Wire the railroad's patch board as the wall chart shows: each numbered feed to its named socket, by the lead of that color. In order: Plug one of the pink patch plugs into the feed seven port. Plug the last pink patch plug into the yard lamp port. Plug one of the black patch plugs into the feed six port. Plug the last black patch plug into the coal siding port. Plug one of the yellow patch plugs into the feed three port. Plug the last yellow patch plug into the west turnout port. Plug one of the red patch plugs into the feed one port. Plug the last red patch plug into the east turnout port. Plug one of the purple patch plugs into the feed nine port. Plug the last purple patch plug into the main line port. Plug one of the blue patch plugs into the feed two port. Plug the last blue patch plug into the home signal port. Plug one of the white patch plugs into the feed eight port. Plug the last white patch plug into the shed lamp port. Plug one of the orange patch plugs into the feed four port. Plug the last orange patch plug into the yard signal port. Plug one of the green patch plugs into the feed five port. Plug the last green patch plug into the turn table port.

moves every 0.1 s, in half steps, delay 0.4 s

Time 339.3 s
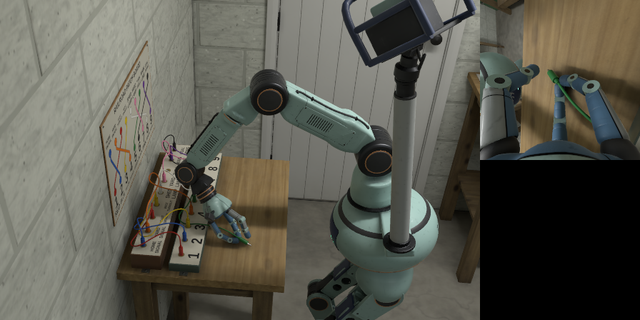C535 R504808585558571461441570540024t500455647i507503646m493503646e524697610

hold
Rt500508500
Rt500503502
Rt500503502
Rt500503502
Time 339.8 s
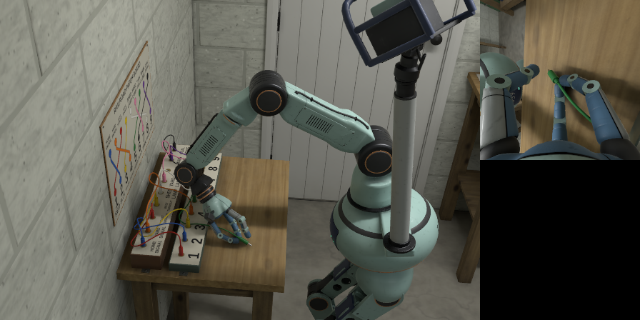C535 R504808585558571460442571540024t500455647i507503646m493503646e524698610

Rt500503502
Rt500504501
Rt500505501
Rt500506500
Rt500506500
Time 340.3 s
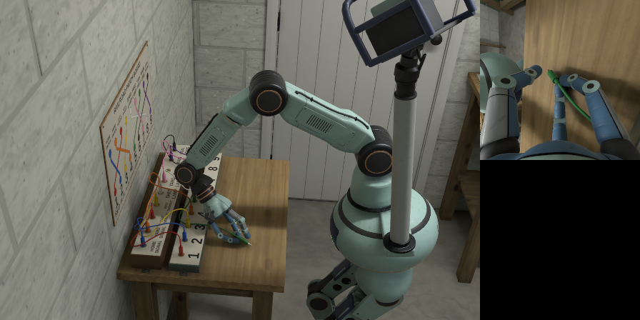C535 R504808585558571460441571540021t500460649i507503646m493503646e524698610

Rt500507500
Rt500507500
Rt500507499
R500498500t500508499
R500494500t500508498
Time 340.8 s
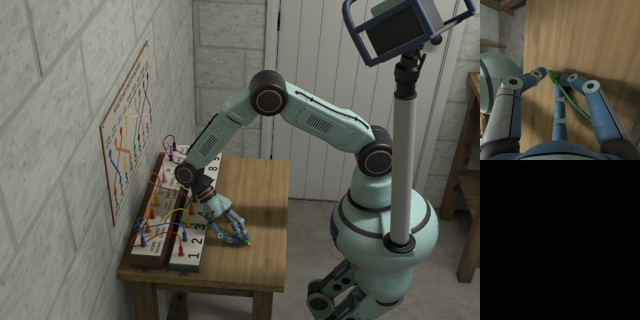C535 R504808585558571460441571540016t500468650i507503646m493503646e524697610

R500490500t500508498
R500482500t500508498
R500474500t500508498
R500468500t500508498m503498499
R500466500t500509497m504496498
